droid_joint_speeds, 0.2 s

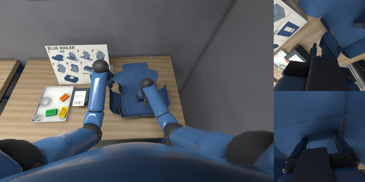R joints -19 14 73 0 -87 16, 491 -75 15, 0 0 -100, 5 -100 0, 93. L joints -7 14 100 -2 -106 -40, 532 164 166, 14 1 -99, -72 -69 -11, 20. Torso joints 819. Base. Head -2 61. Camera 89 -2 877, 49 -2 -87, -3 -100 0

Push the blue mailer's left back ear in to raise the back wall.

[0.00, 0.00, 0.00, 0.00, 0.00, 0.00, 0.00, -0.12, 0.29, -0.50, 0.01, 0.19, -1.05, 0.44, 0.000, 0.000, 0.000, 0.00, 0.00, 0.00]
